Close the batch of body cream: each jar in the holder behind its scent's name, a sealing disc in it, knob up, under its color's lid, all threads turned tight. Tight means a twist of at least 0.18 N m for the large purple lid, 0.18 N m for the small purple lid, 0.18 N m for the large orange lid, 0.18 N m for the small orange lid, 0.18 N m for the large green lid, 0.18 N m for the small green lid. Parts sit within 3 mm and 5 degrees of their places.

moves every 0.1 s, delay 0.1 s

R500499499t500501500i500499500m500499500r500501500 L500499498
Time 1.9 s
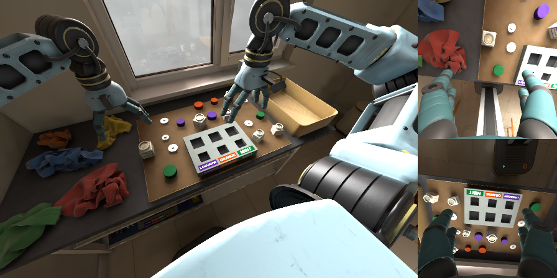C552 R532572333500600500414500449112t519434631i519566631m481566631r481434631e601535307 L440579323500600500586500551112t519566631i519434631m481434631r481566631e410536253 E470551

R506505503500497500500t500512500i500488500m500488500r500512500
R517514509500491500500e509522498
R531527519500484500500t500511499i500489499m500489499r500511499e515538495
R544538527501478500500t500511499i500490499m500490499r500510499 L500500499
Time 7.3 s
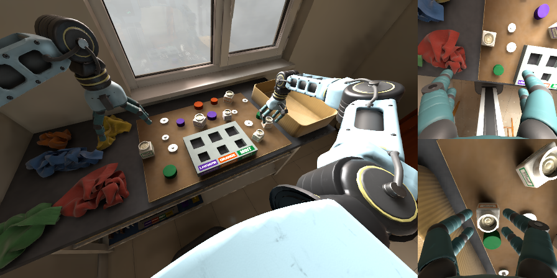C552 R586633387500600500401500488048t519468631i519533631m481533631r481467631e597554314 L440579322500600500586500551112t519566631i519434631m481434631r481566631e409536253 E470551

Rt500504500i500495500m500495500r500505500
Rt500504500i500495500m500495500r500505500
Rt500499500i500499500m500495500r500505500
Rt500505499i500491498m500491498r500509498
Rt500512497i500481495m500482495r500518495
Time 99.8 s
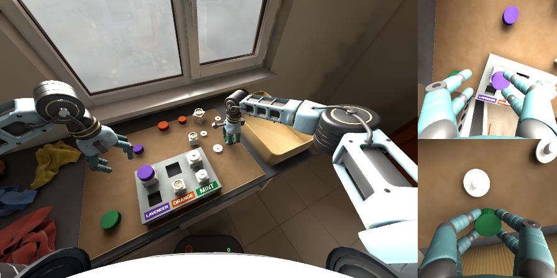C552 R530637355500600500478500597021t519483630i519520630m481521630r481481630e580559299 L430601305500600500573499568051t519534631i519466631m481466631r481534631e379555248 E500551

R461460435499468500500
R460462434499468500500
R459465432499467500500
R458471432499467500500
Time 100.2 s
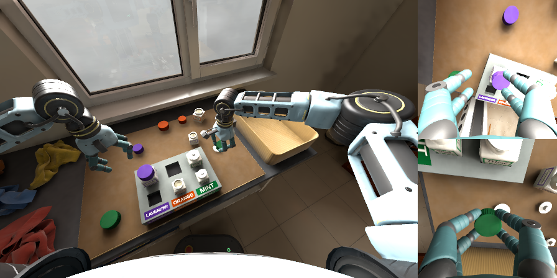C552 R518624337500600501447499585021t519483630i519520630m481521630r481481630e583551299 L430600305500600500573499568051t519534631i519466631m481466631r481534631e379554249 E500551

R459483434499467500500
R463495439499468500500
R470508450499472500500
R478516462499478500500
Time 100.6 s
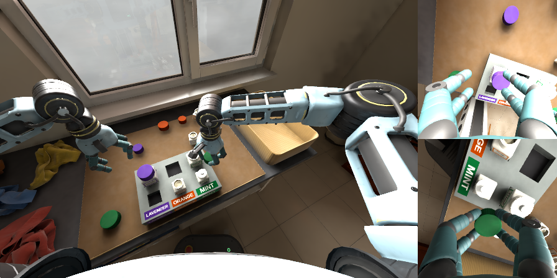C552 R504616315500600501419499559021t519483630i519520630m481521630r481481630e578547300 L430600306500600500573499568051t519534631i519466631m481466631r481534631e379554249 E500551

R487516477499486500500
hold
hold
hold
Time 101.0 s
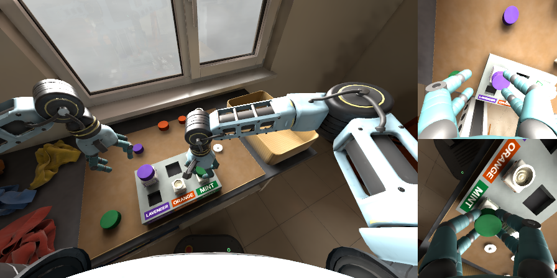C552 R499620306500600501410500543021t519483630i519520630m481521630r481481630e573549301 L430600306500600500573499568051t519534631i519466631m481466631r481534631e379554249 E500551

hold
hold
R501502499
R501505499
R502508499499500501500
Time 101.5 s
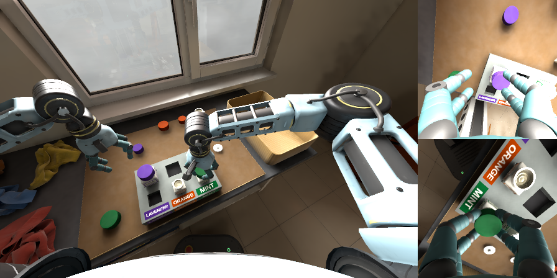C552 R498621305500600500409500541021t519483630i519520630m481521630r481481630e573549301 L430600306500600500573499568051t519534631i519466631m481466631r481534631e379554249 E500551

R501509499
R502507499500512500500
R501505499500533500500
R501501499500553500500
